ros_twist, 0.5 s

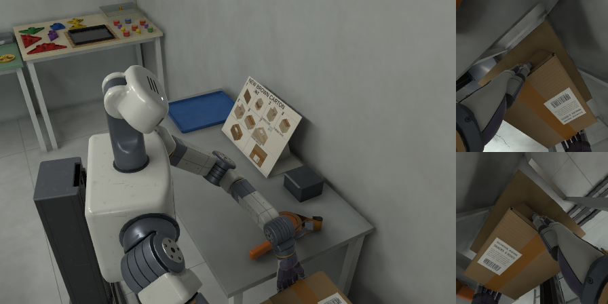R 545 -263 65, -22 86 -46, 21 -42 -88, 28, tips 56 104 74, 27 142 98, 5 152 104, -18 143 99, -39 121 87. L 497 -96 64, 29 -84 -45, 4 -46 89, 28, tips 55 -104 74, 26 -143 98, 5 -152 103, -18 -146 97, -40 -122 86. Base. Camera 87 -778 1154, 19 78 -59, 97 -23 0

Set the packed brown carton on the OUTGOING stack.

right_twist: {linear: {x: 0.021, y: -0.069, z: 0.080}, angular: {x: 0.00, y: 0.00, z: 0.00}}
right_gripper: {position: 0.025}
right_thumb: {thumb_x: 0.000, thumb_y: 0.000, thumb_z: 0.000}
right_index: {index_x: 0.000, index_y: 0.003, index_z: -0.005}
right_middle: {middle_x: -0.003, middle_y: 0.007, middle_z: -0.007}
right_ring: {ring_x: -0.002, ring_y: 0.010, ring_z: -0.009}
right_little: {little_x: 0.001, little_y: 0.001, little_z: -0.002}
left_twist: {linear: {x: -0.020, y: 0.068, z: 0.078}, angular: {x: 0.00, y: 0.00, z: 0.00}}
left_gripper: {position: 0.025}
left_thumb: {thumb_x: 0.004, thumb_y: 0.000, thumb_z: -0.001}
left_index: {index_x: 0.000, index_y: -0.009, index_z: -0.009}
left_middle: {middle_x: -0.003, middle_y: -0.010, middle_z: -0.010}
left_ring: {ring_x: 0.000, ring_y: 0.000, ring_z: 0.000}
left_little: {little_x: 0.000, little_y: 0.000, little_z: 0.000}
cmd_vel: {linear: {x: 0.000, y: 0.000}, angular: {z: 0.000}}
